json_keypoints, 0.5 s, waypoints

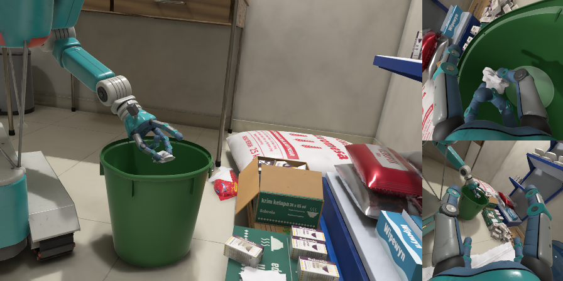R 446 -111 495, -21 97 -9, 96 19 -19, 126, tips 0 -73 123, 72 0 123, 0 72 123, -72 0 123. L 281 413 265, 73 31 -61, 40 -92 1, 29, tips 0 21 124, 73 0 123, 0 -22 124, 17 0 79. Camera 970 23 567, -75 59 -31, 59 80 10
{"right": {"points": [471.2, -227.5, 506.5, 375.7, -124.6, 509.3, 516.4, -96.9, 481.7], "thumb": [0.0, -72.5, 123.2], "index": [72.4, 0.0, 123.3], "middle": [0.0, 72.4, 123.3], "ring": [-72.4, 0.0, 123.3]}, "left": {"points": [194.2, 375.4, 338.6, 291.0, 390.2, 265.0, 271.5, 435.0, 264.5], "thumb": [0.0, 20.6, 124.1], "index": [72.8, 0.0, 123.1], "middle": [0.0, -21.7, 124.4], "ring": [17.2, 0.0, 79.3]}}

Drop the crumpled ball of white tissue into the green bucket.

{"right": {"points": [471.0, -227.5, 507.1, 375.4, -124.6, 509.4, 516.3, -96.8, 482.4]}, "left": {"points": [194.3, 375.6, 344.8, 307.2, 352.8, 271.4, 255.3, 472.3, 270.1], "thumb": [0.0, 64.2, 122.1], "index": [60.9, 0.0, 123.5], "middle": [0.0, -63.2, 122.4], "ring": [-61.3, 0.0, 123.4]}}
